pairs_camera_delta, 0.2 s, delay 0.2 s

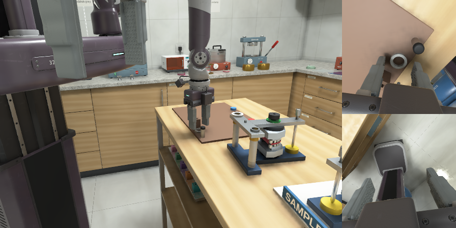R -69 -61 249, 3 94 33, -44 31 -85, 94. L 97 32 780, 3 94 33, -82 21 -52, 48. Base. Camera 1187, -3 -94 -33

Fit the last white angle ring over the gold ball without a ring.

R: position x=+0 y=+0 z=+0 | L: position x=+1 y=+16 z=+6 rotation rx=+0.0 ry=+0.0 rz=-0.1 | base forward=+0 left=+0 turn_left=+0.0
